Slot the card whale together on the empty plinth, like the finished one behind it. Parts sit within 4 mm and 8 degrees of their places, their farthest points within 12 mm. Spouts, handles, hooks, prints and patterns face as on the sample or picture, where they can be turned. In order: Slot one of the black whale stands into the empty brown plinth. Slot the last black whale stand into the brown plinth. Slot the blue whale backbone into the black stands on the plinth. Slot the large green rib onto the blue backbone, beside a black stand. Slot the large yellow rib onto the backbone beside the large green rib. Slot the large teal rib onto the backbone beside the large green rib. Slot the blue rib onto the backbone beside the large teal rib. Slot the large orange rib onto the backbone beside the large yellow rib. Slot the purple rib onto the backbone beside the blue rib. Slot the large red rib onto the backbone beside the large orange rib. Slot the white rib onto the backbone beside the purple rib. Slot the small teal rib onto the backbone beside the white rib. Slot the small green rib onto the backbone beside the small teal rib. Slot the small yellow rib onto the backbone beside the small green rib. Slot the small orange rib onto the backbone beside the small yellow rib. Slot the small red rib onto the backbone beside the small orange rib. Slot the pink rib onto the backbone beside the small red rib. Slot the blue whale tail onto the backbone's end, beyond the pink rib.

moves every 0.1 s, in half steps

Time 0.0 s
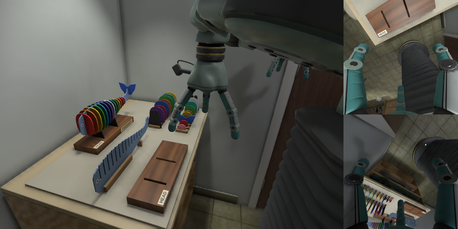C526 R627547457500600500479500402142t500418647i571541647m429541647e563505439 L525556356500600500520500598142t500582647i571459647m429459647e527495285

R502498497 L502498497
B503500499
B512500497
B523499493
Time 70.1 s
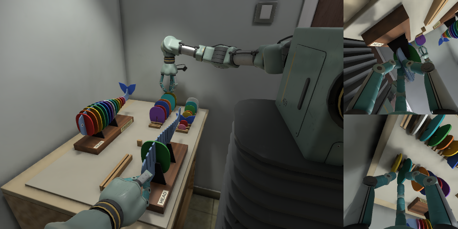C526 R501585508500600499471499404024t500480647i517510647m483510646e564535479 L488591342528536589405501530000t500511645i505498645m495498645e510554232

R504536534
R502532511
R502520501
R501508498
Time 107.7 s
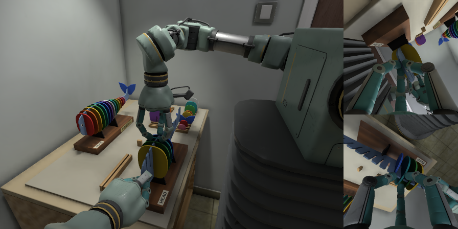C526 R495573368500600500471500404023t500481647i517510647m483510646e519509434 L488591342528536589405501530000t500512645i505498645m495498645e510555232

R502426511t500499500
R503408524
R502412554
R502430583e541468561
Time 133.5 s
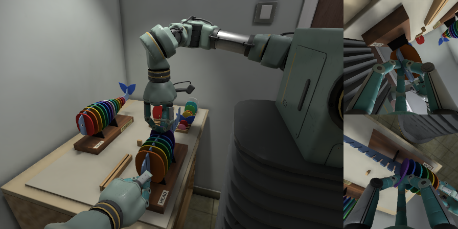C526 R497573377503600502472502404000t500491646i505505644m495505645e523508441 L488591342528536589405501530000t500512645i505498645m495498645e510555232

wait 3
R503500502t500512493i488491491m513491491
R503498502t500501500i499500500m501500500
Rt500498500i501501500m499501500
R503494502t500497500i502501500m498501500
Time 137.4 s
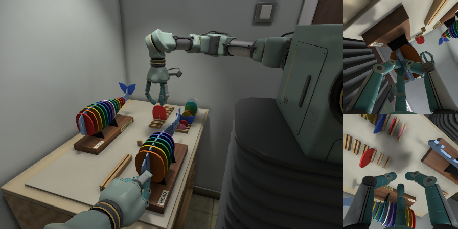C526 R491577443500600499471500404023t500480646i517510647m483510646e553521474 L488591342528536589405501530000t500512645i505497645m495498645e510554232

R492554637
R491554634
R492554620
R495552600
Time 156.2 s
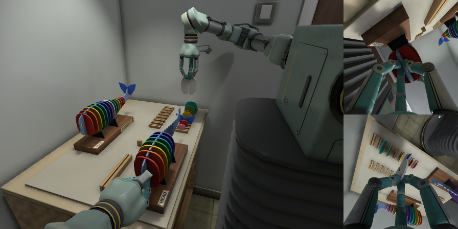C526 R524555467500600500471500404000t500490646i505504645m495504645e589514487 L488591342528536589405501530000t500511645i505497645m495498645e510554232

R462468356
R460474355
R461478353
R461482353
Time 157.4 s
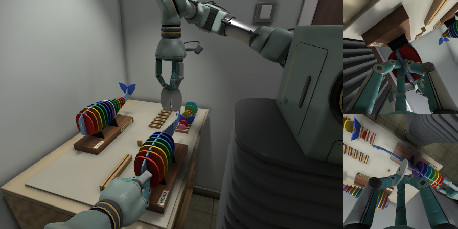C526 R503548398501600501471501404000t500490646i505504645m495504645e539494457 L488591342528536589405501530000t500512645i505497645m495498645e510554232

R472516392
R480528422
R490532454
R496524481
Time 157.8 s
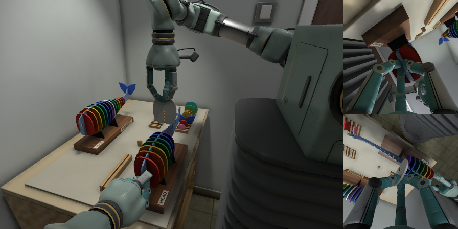C526 R499551383501600501471501404000t500490646i505504645m495504645e529496446 L488591341528536589405501530000t500512645i505497645m495498645e510554232

R502514494
R503506499499500502500
hold
hold
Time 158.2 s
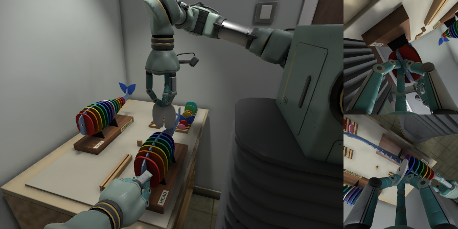C526 R498553382500600500471500404000t500490646i505504645m495504645e528498445 L488591342528536589405501530000t500512645i505497645m495498645e510554232

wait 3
R503498502
R504498505
hold
hold
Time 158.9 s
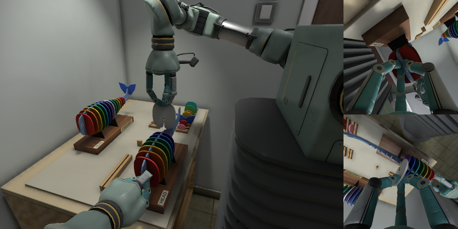C526 R499554382500600500471500404000t500490646i505504645m495504645e528498446 L488591342528536589405501530000t500512645i505497645m495498645e510554232

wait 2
R500500500499498497500
R498504499500498493500
R498514499
R501524498
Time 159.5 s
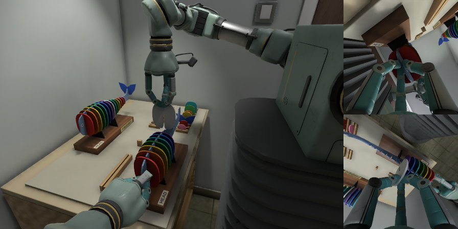C526 R498554382503600500472501404000t500490646i505504645m495504645e528498445 L488591342528536589405501530000t500512645i505497645m495498645e510554232

R503536499
R504546501
R503550502
R505554503
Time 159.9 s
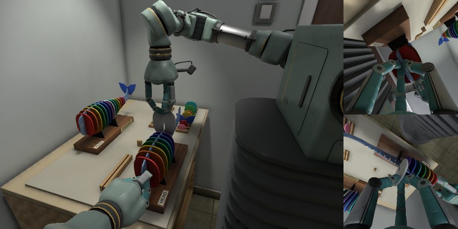C526 R498561382503600500472501404000t500490646i505504645m495504645e527503445 L488591342528536589405501530000t500512645i505498645m495498645e510554232

R503550502
R503546502
R503542502
R503540502
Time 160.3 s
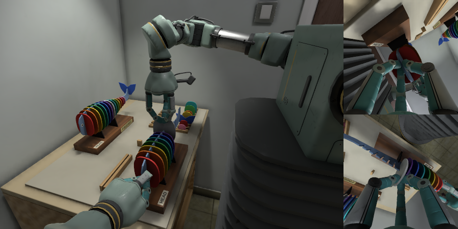C526 R498567382503600500472501404000t500490646i505504645m495504645e526508446 L488591342528536589405501530000t500512645i505497645m495498645e510554232

R505536503e496542502
R503532502e496540499
R503522502e497530501
R503514502e498516499
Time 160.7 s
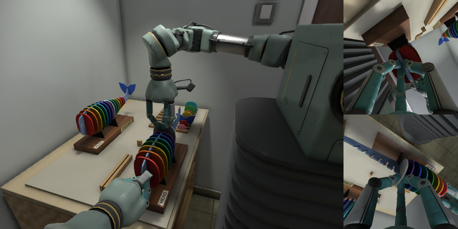C526 R498573382503600500472501404000t500490646i505504645m495504645e525514446 L488591342528536589405501530000t500512645i505497645m495498645e510554232

hold
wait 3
Rt500511494i487492491m513492491
R503498502t500499500i499500500m501500500
R503496502t500499500i501501500m499501500
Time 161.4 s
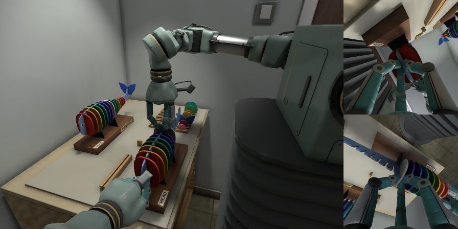C526 R498574382503600500472501404001t500489646i506505645m494505645e525514446 L488591342528536589405501530000t500512645i505497645m495498645e510554232

R503494502t500498500i502501500m498501500
R503486499t500497499i503501499m497501499
R502478497501500503500t500492500i508503500m492503500
R501472491499500504500i510504501m490504501
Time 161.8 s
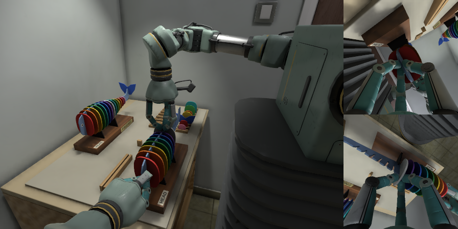C526 R498573382503600500472501404009t500485645i509507645m491506645e525513446 L488591342528536589405501530000t500511645i505497645m495498645e510554232

R500472486t500496501i508503501m492503501
R501478481499502504500i504502501m496502501
R499488480499502504500
R500502486
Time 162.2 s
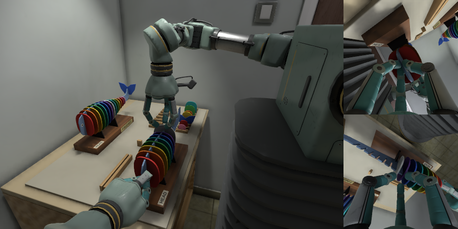C526 R498569379501600500471500404023t500481646i517510646m483510646e525510444 L488591342528536589405501530000t500512645i505497645m495498645e510554232

R501516491
R504526498
R503530499t500499500
R502530501
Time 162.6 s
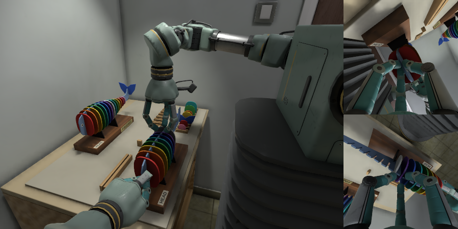C526 R498572378500600500471500404023t500481646i517510646m483510646e524512443 L488591342528536589405501530000t500512645i505498645m495498645e510554232

R502526501t500499501
Rt500499501
R503506502
R503484502
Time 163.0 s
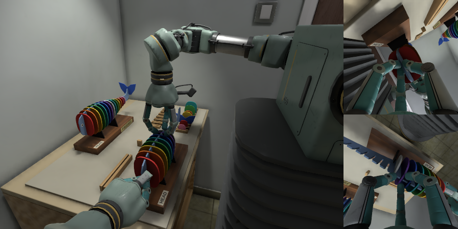C526 R498575378500600500471500404023t500481646i517510646m483510646e524514443 L488591341528536589405501530000t500512645i505498645m495498645e510554232

R503458502
R505428511e510454507
R508408524e519444518
R517416553e537450545
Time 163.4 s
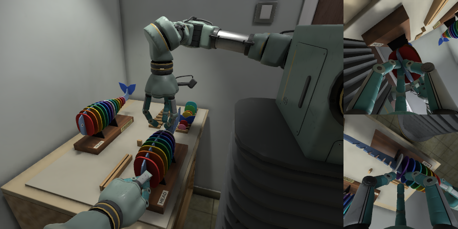C526 R498566379500600500471500404023t500480647i517510646m483510646e525507444 L488591341528536589405501530000t500512645i505497645m495498645e510554232

R527436581
R534466610
R539490628
R540512638
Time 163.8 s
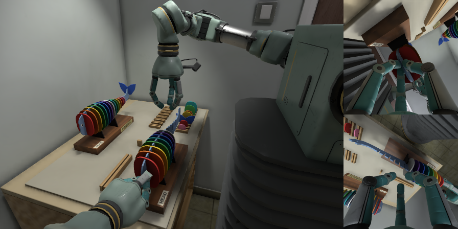C526 R502559391500600500471500404023t500480647i517510646m483510646e535503457 L488591341528536589405501530000t500512645i505497645m495498645e510554232

R541526639e595542598
R542534637e598554590
R542540637
R542542637
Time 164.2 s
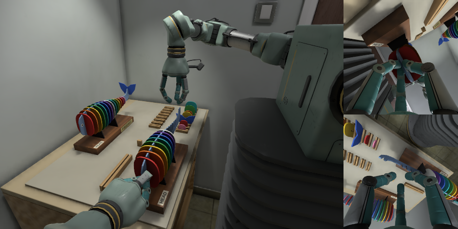C526 R509564416500600499471499404023t500480647i517510646m483510646e552510472 L488591341528536589405501530000t500511645i505497645m495498645e510554232

R541542636
R542542634
R542542634
R542542634
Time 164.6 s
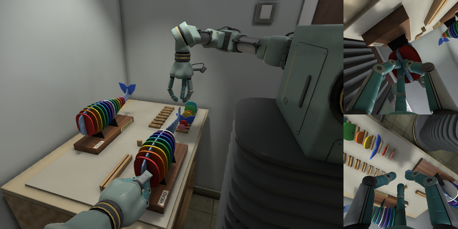C526 R515571438500600499471499404023t500480647i517510646m483510646e570518482 L488591342528536589405501530000t500511645i505497645m495498645e510554232

R542542634
R542544634
R540544633
R540544633
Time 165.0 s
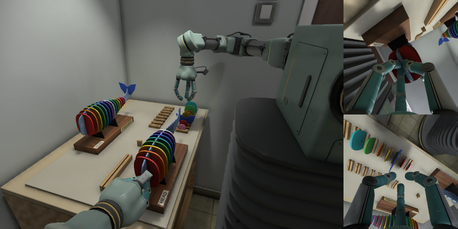C526 R522578459500600499471499404023t500480647i517510646m483510646e587523487 L488591342528536589405501530000t500511645i505497645m495498645e510554232

R540544633
R541546632
R539550628
R534552610
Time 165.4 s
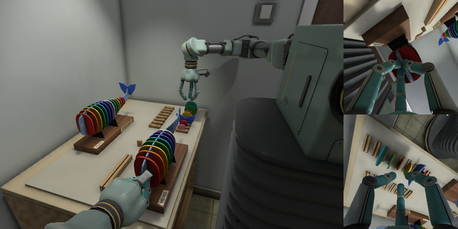C526 R527585478500600499471499404023t500480647i517510646m483510646e598525488 L488591342528536589405501530000t500511645i505497645m495498645e510554232

R528552591
R520548564
R514544541
R508534520
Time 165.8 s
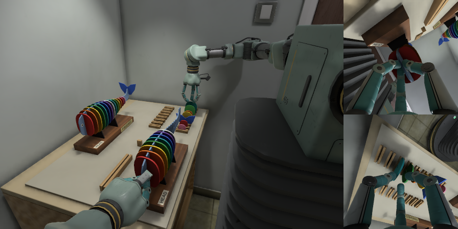C526 R531595493500600499471499404023t500480647i517510646m483510646e602527488 L488591342528536589405501530000t500511645i505497645m495498645e510554232

R504522508
hold
hold
R502498497
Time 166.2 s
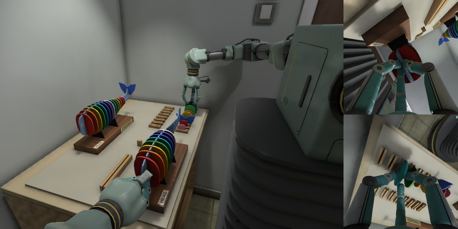C526 R532598495500600499471499404023t500480647i517510646m483510646e602528487 L488591342528536589405501530000t500512645i505497645m495498645e510554232

hold
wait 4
R501496496
hold
hold
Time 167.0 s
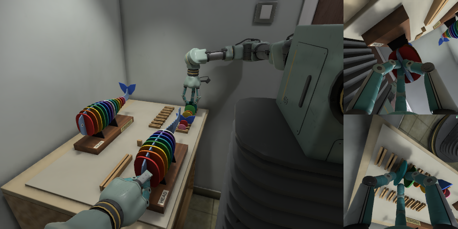C526 R532598494500600500471500404023t500480647i517510646m483510646e602528487 L488591342528536589405501530000t500512645i505497645m495498645e510554232

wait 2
Rt500506500i496498500m504498500
hold
Rt500506500i496497500m504498500
Rt500506500i496497500m504498500
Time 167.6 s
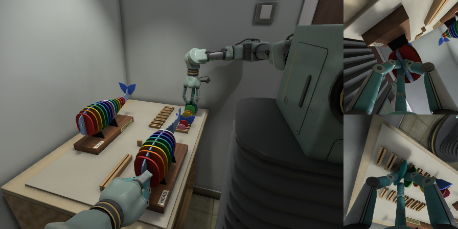C526 R532598494500600500471499404015t500486647i514508647m486508646e602528487 L488591342528536589405501530000t500512645i505497645m495498645e510554232

Rt500506500i496497500m504498500
Rt500506500i496498500m504497500
Rt500501499i499500500m504497500
Rt500500499m505497500
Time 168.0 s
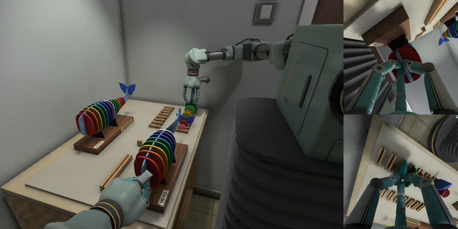C526 R532598494500600500471499404008t500490648i511507647m490507647e602528487 L488591342528536589405501530000t500512645i505497645m495498645e510554232

Ri501500499m505496499
Rt500512495i489493494m510494494
Rt500521489i479487485m518488485
Rt500526484i473483479m524484478
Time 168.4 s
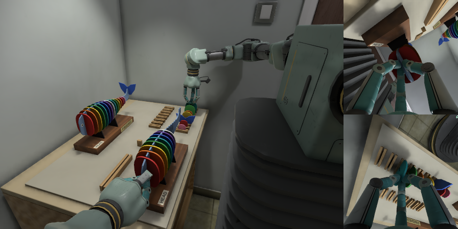C526 R532598494500600500471500404000t500491647i505506645m496506645e602528487 L488591342528536589405501530000t500511645i505497645m495498645e510554232

R501488498i478484482m521483480
R501470496i480484482m520483481
R500442493t500523485i478484481m523484480
R498412489
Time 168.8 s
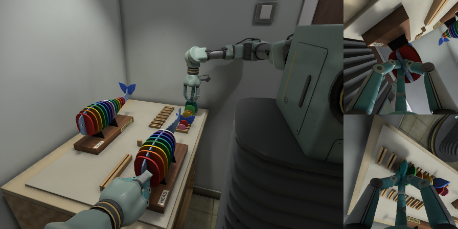C526 R532594494500600500471500404000t500491646i505505644m495505645e602527488 L488591342528536589405501530000t500511645i505497645m495498645e510554232

R495388475
R489374459
R483374436
R478382415
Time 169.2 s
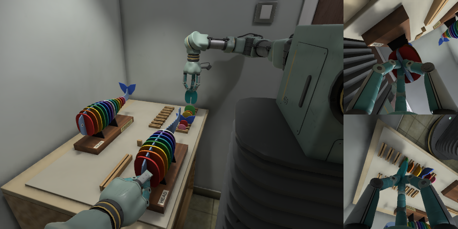C526 R531579490500600500471499404000t500491646i505505644m495505645e601523488 L488591342528536589405501530000t500512645i505497645m495498645e510554232

R471398396
R468414382
R465430373
R464442364
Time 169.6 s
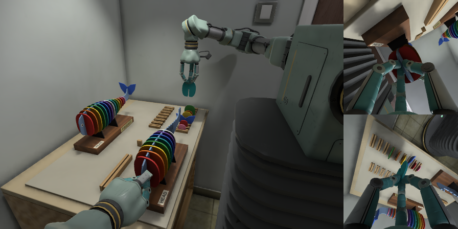C526 R525562471500600500471500404000t500491646i505505644m495505645e592518487 L488591342528536589405501530000t500511645i505497645m495498645e510554232

R463454362
R461462358
R462472356
R462478356
